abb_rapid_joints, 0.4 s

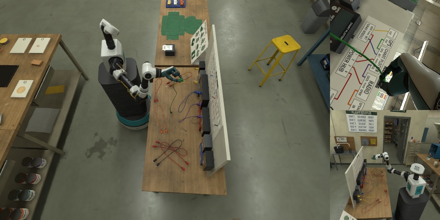R joints 68 56 104 52 -86 -68, 518 -520 592, 74 -62 -26, 64 77 0, 2, tips 15 36 124, 16 60 125, 7 45 62, -10 43 56, -22 42 51. Torso joints 324. Base. Camera 372 -1251 1562, 1 47 -88, 99 -12 -5
MoveAbsJ [68.3,55.5,104.5,51.8,-86.4,-68.5], vmax, fine, tool0;
g_MoveTo 2.0;
Set_thumb [15.0,35.6,123.8];
Set_index [15.6,60.3,125.1];
Set_middle [6.9,44.8,62.3];
Set_ring [-9.9,43.3,56.0];
Set_little [-21.9,42.0,50.7];
Set_torso [324.5];
Set_base [0.0,0.0,0.0];

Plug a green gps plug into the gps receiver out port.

MoveAbsJ [68.6,55.0,104.4,51.4,-86.8,-68.6], vmax, fine, tool0;
g_MoveTo 0.0;
Set_thumb [19.4,68.7,107.8];
Set_index [22.5,26.4,107.1];
Set_middle [6.8,44.8,62.2];
Set_ring [-10.1,43.1,55.9];
Set_little [-21.6,42.0,50.6];
Set_base [0.0,0.2,0.0];
